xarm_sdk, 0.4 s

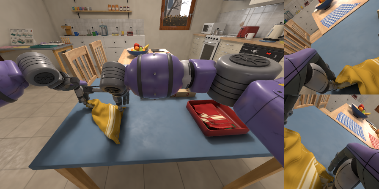R 591 77 27, 1 0 -100, 100 1 1, 29, tips 15 25 124, 21 69 125, 4 68 125, -13 70 122. L 610 244 47, 1 0 -100, -100 2 -1, 0, tips 13 -40 125, 20 -52 126, 5 -47 126, -12 -47 122. Base. Camera 234 -4 338, 82 -4 -57, -5 -100 0
right.set_servo_cartesian([591.5, 76.5, 26.7, 179.3, 0.1, 90.4])
right.set_gripper_position(254)
right.move_thumb(15.1, 25.1, 124.5)
right.move_index(20.8, 69.1, 124.9)
right.move_middle(3.9, 68.5, 125.2)
right.move_ring(-12.5, 69.5, 121.8)
left.set_servo_cartesian([609.8, 243.8, 47.2, -179.6, -0.1, -91.3])
left.set_gripper_position(0)
left.move_thumb(13.1, -40.4, 125.0)
left.move_index(20.1, -52.3, 126.2)
left.move_middle(4.5, -46.7, 125.5)
left.move_ring(-12.2, -46.9, 121.8)
base.move(0.0, 0.0, 0.0)

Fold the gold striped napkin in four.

right.set_servo_cartesian([592.0, 76.4, 15.0, 179.3, 0.0, 90.3])
right.set_gripper_position(255)
right.move_thumb(15.4, 25.1, 125.0)
right.move_index(20.8, 69.2, 124.9)
right.move_ring(-12.5, 69.3, 122.1)
left.set_servo_cartesian([609.7, 241.1, 41.0, -179.6, 0.0, -90.1])
left.move_thumb(17.0, -60.5, 117.7)
left.move_index(19.5, -39.3, 121.1)
left.move_middle(4.8, -41.8, 122.9)
left.move_ring(-12.2, -47.6, 121.8)
base.move(-0.1, 0.0, 0.0)
